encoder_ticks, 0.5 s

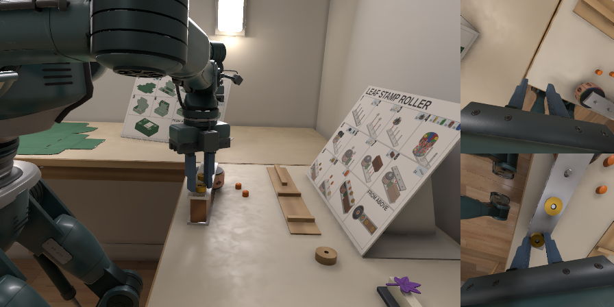R joints 95 25 -103 111 -90 78 145, 382 -51 81, 0 0 -100, 86 51 0, 26. L joints 107 69 -109 116 -86 84 -122, 401 310 130, 1 -1 -100, 21 -98 1, 36. Torso joints 338. Base. Camera 410 -676 328, 5 96 -28, 100 -4 3
3126,2329,872,3307,1025,2936,3693,26,3263,2831,810,3363,1072,3004,658,36,338,0,0,2048

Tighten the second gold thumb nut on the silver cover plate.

3129,2328,868,3306,1027,2932,3945,0,3262,2831,810,3363,1071,3003,658,36,339,0,0,2048
